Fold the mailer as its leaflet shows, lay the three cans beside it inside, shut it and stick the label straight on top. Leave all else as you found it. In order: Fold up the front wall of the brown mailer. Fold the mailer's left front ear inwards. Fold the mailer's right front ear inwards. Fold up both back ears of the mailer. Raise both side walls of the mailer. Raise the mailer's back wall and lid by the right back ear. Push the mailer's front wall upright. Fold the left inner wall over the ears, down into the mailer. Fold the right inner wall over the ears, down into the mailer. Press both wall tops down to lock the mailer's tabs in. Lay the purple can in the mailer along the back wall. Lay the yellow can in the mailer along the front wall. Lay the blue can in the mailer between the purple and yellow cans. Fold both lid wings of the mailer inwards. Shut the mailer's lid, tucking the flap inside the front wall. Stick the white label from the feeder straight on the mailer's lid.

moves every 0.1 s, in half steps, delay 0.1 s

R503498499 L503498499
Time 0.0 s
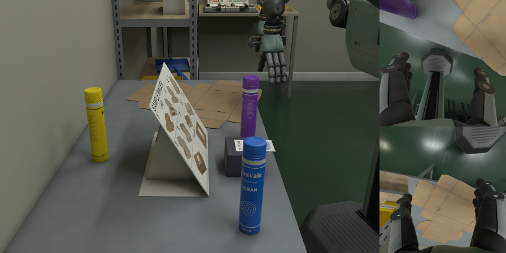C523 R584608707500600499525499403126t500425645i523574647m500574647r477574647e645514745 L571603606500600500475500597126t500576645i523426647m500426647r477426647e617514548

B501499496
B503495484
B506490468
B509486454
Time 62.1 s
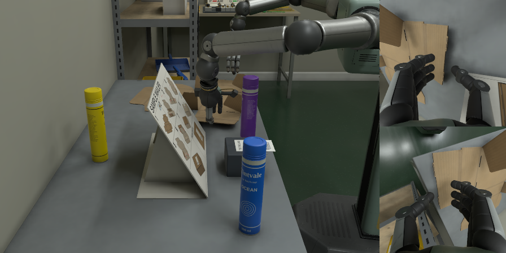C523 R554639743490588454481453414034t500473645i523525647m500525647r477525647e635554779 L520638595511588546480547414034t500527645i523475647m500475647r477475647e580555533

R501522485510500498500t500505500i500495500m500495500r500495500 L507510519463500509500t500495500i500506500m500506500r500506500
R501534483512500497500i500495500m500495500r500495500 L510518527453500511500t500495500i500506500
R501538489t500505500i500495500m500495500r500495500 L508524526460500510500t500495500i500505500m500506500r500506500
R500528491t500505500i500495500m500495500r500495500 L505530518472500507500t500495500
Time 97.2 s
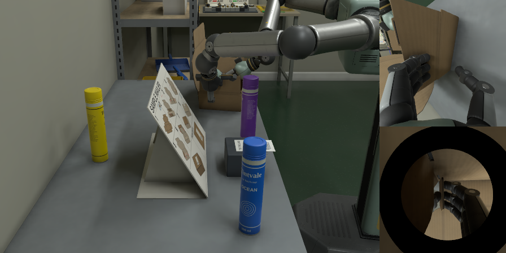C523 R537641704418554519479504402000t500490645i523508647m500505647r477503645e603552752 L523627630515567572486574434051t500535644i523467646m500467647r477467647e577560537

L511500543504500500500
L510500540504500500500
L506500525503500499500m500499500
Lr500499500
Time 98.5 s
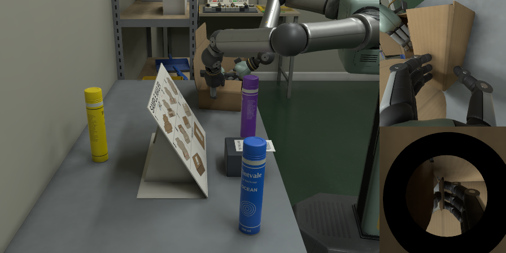C523 R537641704419556519480504402000t500491644i523508647m500505646r477502644e603551752 L526631645508579561480561424042t500531645i523470646m500471647r477471647e571557547

Lt500486496i500509498m500508498r500508498
Lt500505502i500502501m500499501r500498501
L500502500498500499500t500510503m500497501
L502504501494500504500t500506503i500498501m500498501r500499502
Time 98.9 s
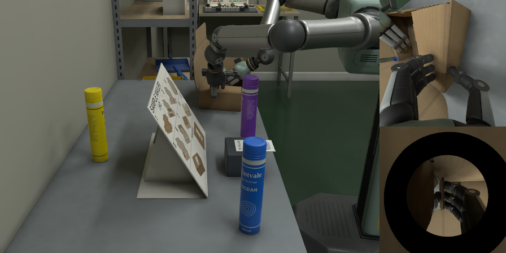C523 R537641704419556519479504402000t500491644i523508647m500505646r477503645e603551752 L526632644507580559479559422030t500523643i523473646m500475646r477477646e571557547

R499512502503502504500 L503516504484498515500t500496500i500502500m500503500r500502500
L505526504478496523500t500493499
L505530503478496523500r500502499
L504528500483498518500
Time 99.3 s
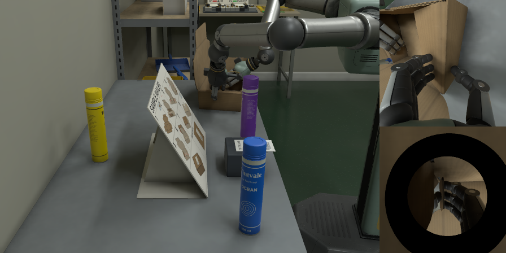C523 R537641704419556519479504402000t500491644i523508647m500505646r477503645e603552752 L526635645496586551474548416031t500523644i523472646m500475647r477477646e571555549

L504522500490498511500
Lt500499500m500502499
Li500504499m500503499
Lt500496499i500506499m500505499r500503500
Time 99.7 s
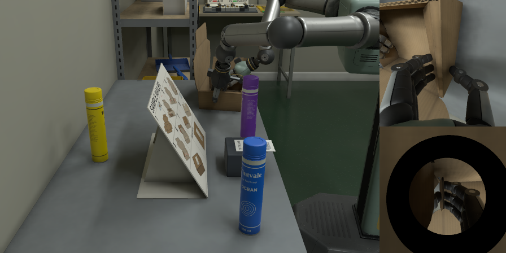C523 R537641704419556519479504402000t500491644i523508647m500505646r477503645e603552752 L527638645490588546473542414029t500522644i523472646m500475646r477477646e570555549

L501508498495500502500t500495499e496488514
L499516497481496507500i500506499m500505499e487484532
L501522498469492510500t500494498i500506499m500506499r500503499e480480557
L500526500465490514500t500494499i500506500m500506499r500505499
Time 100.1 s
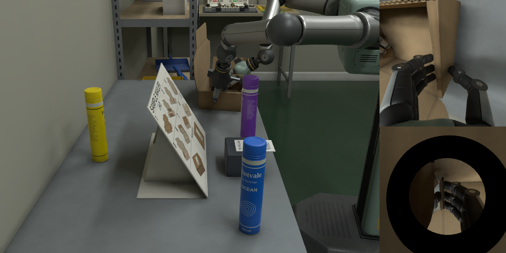C523 R537641704419556519479504402000t500491644i523508647m500505646r477503645e603552752 L527639645488590541473537411025t500519643i523474646m500477646r477479646e569553552

L499522497465490517500t500494499i500506500m500506499r500506499
L500514496467490518500t500494499i500505500m500506499r500506499
L502510496472492522500t500494498i500505499m500507499r500506499
L503504499484492530500t500494498i500505499m500507499r500507499
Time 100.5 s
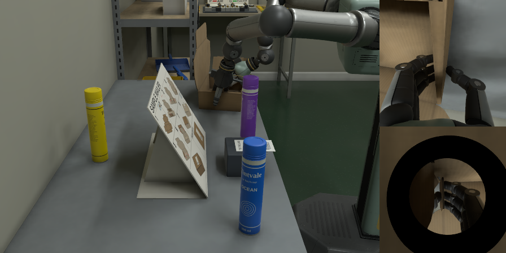C523 R537641704419556519479504402000t500491644i523508647m500505646r477503645e603552752 L527643644473595514477508403014t500514642i523481646m500482645r477483645e565548569

L504500500495494535500t500493498i500505499m500506499r500507499
L504496500503498537500t500493498i500505499m500505499r500507498
L504494500505500536500t500492498i500505499m500505499r500507498
L504494500506500534500t500490497i500505499m500506499r500507498
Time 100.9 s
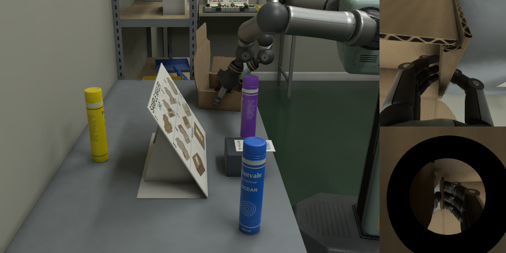C523 R537641705419556519479504402000t500491644i523508647m500505646r477503645e603552752 L527643644449586511479500402007t500511642i523486645m500487645r477487645e565549570

L504494500506500529500t500490496i500504499r500508497e498504504
L504494502505500518500t500488495i500504499m500506498r500509497
L502496501502500505500t500487494i500505499m500507497r500510496
Lt500486494m500507498
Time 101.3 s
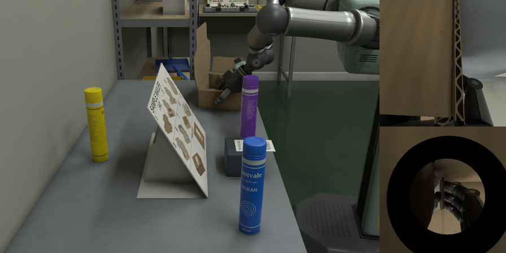C523 R537641705419556519479504402000t500491644i523508647m500505646r477502645e604551752 L527642644436575514479500402005t500511643i523488644m500488645r477488645e564550570

Lt500485493i500505499m500508498r500510496
L502498501501500503500i500506498m500508497r500511495
L503502504499500511500t500483492i500507498m500509497r500512496
L504506506499500515500
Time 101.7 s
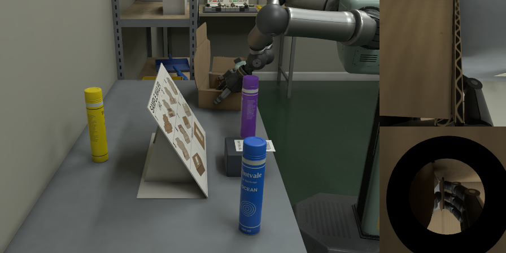C523 R537641705419556519479504402000t500491644i523508647m500505646r477502645e603551752 L527642644435574514479500402004t500510643i523489644m500489646r477488645e564550571

L504508506498500514500t500484492i500506498m500508497r500510496
L505508504498500513500t500485493i500505499m500506498r500509496
L503512504501500512500i500504499r500508496
L503516504500500513500t500486493m500505498
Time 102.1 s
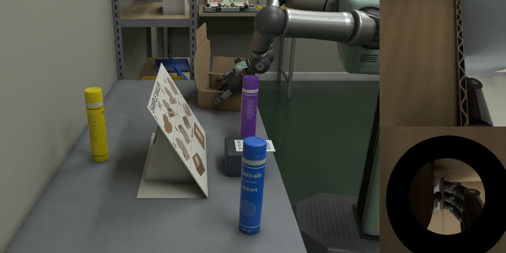C523 R537641704419556519479504402000t500491644i523508647m500505646r477503645e603552752 L527643644429570513479497402004t500512644i523489645m500489646r477490646e564552573

L505522504501498516500t500485493m500506498r500506498
L505530504500498518500
L503536504502498519500t500485493
L504540502501498521500
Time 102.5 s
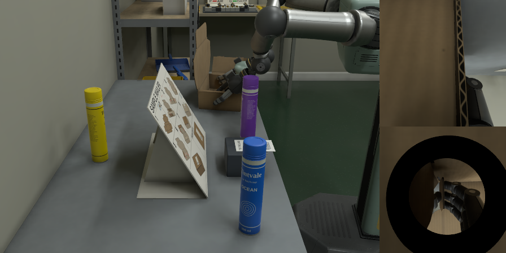C523 R537641704419556519479504402000t500491644i523508647m500505646r477503645e603551752 L527643644429569514478497402004t500512644i523489645m500490646r477491645e564552573

L504540502t500485493i500503499
hold
Lm500505498
hold
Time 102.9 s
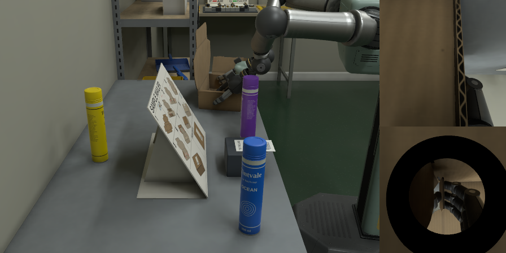C523 R537641704419556519479504402000t500491644i523508647m500505646r477503645e603551752 L527643644428568514478497403005t500513644i523489645m500490646r477491645e564552573

R499510502t500520489i500488495m500489495r500492496 L504538502500496513500
R500508500501500503500t500505498i500497499m500497499r500498499 L502526501500496500500e494508522
R503504499500500500500t500499500i500501500m500501500r500501500 L499512502499496488500r500504498e499496506
R502502501 L496502503501496485500e501494498
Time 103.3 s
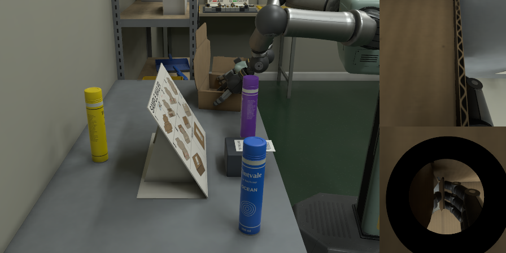C523 R537641704420556519480504402000t500489645i523509648m500506647r477504645e604551752 L527643644435575513479498402004t500512644i523489645m500490645r477491645e564550572

Rt500499500i500501500m500501500r500501500 L498498504501498483500r500505498
R503498499r500501500 L501500503500500491500
R503496499t500497500i500504500m500504500r500504500 L502500501
R503492499t500492499i500507499m500509499r500510500
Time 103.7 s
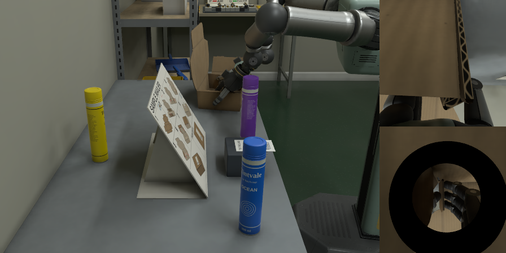C523 R537641705420556519479504402003t500487645i523511648m500508647r477505645e604552752 L527643645441580513479500402004t500512644i523489645m500490646r477490645e565549571

R503482499t500488500i500510499m500512500r500514501
R505458498t500487500i500511499m500513500r500515501
R508434497t500487500i500511500m500513500r500514501e507468503
R510412498498500499500t500488500i500512500m500513500r500513501e514448504
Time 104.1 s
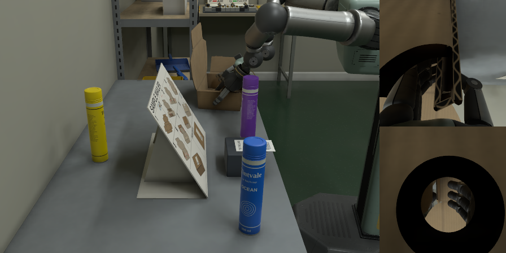C523 R538633705419556519480504402029t500475645i523522647m500521647r477521646e605548753 L527643645441579513479500402004t500511644i523488645m500489646r477490645e564548571

R511402505494500490500t500489500i500511500m500512500r500512500
R511414523481496471500t500493500m500508500 L503500499501500498500
R509434537467490453500t500497500r500505500 Lt500487494i500505498m500507497
R508448544458488445500t500499500
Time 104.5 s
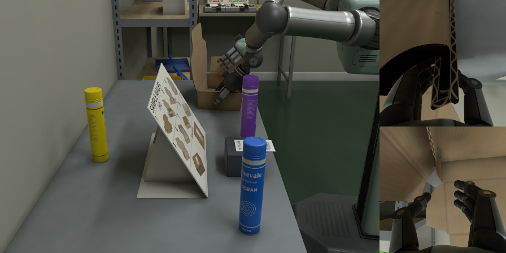C523 R540615709432573508483494402049t500466645i523532647m500533647r477532646e621537766 L527643645441580513479500402004t500511644i523488645m500489646r477490645e565549571

R507456545457486442500
R504458544455486441500e534492521
R505460542457486442500
R505462545457486442500
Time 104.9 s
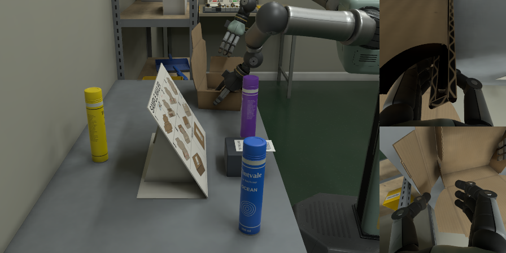C523 R542607718469592476485470406050t500466645i523533647m500533647r477533647e630535772 L527643645441580513479500402004t500511644i523488645m500489646r477490645e565549571

R503468537461490451500
R500482518477494474500
R501494503493498492500
hold
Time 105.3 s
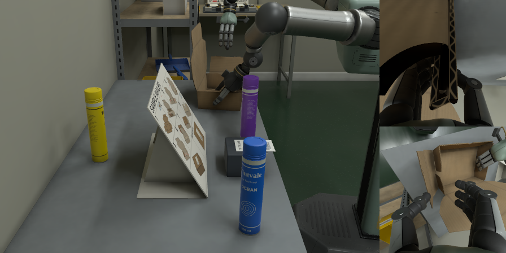C523 R543602723491590458482457411050t500466645i523533647m500533647r477533647e624534767 L527643645441580513479500402004t500511644i523488645m500489646r477490645e565548571

hold
hold
hold
R502500496
hold
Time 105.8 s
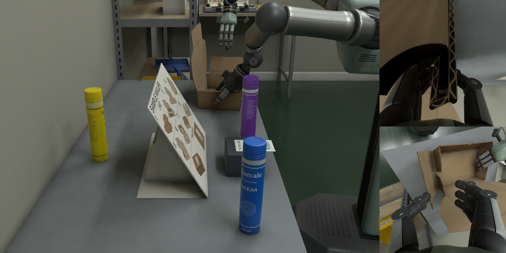C523 R543603723491591458481458411050t500466645i523533647m500533647r477533647e624534767 L527643645441580513479500402004t500511644i523488645m500489646r477490645e565549571

R504498497
hold
hold
R502520528483498503500 L502506496
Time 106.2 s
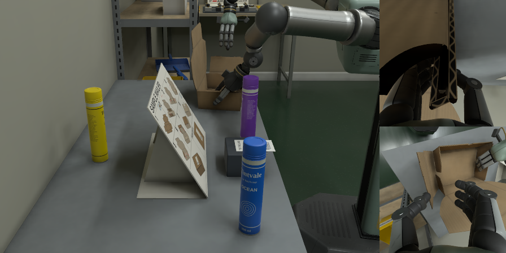C523 R543602722491591458481458411050t500466645i523533647m500533647r477533647e624534767 L527643645441580513479500402004t500511644i523488645m500489646r477490645e565549571

R502544561463498507500 L502510496t500480489i500510495m500511495r500511495
R503566588449496509500 Lt500475485i500514494m500514493r500514494
R501576587446496512500 Lt500474485i500515494m500515493r500515494
R497592547460498510500 Li500514494
